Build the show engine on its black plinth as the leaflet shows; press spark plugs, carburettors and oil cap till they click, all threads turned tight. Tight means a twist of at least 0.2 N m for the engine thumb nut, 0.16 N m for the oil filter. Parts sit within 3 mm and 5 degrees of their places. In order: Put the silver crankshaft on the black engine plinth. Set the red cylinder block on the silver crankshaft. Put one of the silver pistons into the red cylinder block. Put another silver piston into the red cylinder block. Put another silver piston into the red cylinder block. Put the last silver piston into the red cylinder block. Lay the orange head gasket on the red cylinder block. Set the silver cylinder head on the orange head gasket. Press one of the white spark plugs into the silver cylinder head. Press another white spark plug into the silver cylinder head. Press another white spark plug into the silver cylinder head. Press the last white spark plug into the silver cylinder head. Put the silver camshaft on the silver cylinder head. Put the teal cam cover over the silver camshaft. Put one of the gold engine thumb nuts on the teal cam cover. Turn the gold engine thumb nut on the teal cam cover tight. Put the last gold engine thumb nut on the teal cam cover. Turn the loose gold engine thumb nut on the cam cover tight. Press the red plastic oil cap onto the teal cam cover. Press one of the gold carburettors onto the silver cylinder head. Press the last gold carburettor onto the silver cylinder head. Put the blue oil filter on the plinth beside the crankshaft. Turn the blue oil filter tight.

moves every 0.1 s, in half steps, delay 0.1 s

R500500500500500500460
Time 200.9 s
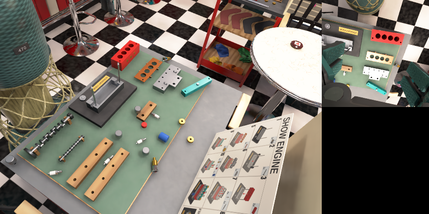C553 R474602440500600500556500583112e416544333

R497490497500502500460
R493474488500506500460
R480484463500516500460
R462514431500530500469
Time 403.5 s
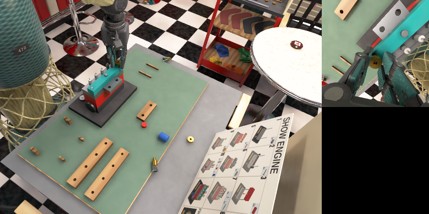C553 R474636404500600501401500517023e390512347

hold
hold
R500498500499500498510
R500498500499500498507
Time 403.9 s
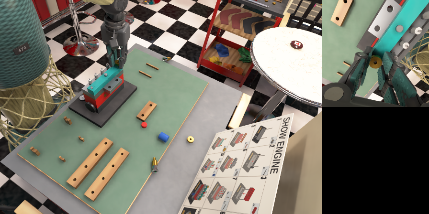C553 R474636405500600500402500522023e390511348

R500500500500500500500
hold
hold
hold
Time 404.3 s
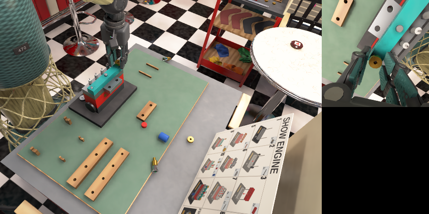C553 R474636404500600500402500522030e390511348

hold
R500484500
R504466498
R516456487
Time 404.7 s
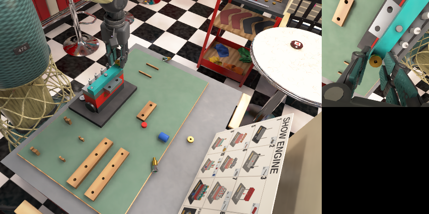C553 R474633404501600500402500522030e389510347

R536460472500498500518
R561488455500496500500
R579520441500494500500
R586538436
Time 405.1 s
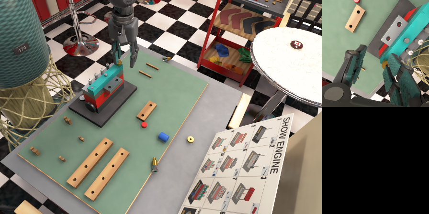C553 R486629395500600500402500519048e393515342

R586540436500496500500
R584538436498494501500
R586536436497494499500
R588538435499494498500
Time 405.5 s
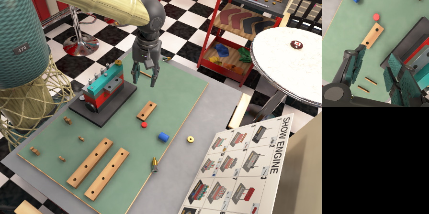C553 R505637381499600500401499515048e405528337

R585538434499494498500
R585538434499494498500
R586536436499494498500
R586538436
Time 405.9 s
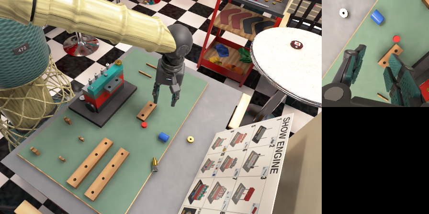C553 R523645367499600500401499511048e416543334

R588540435497496499500
R586544436497494499500
R579548441499494498500
R559560455498496496500
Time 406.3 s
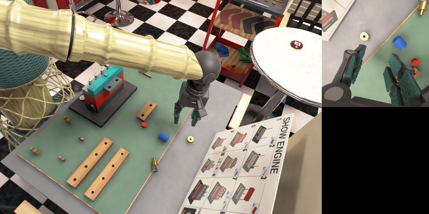C553 R541654353498600500400498507048e428561334

R539568473
R521556487
R509536496
R500516500
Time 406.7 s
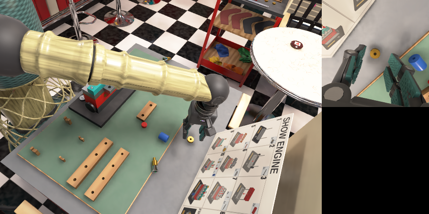C553 R547666349500600500400500507048e432571335

R498506501
hold
hold
hold
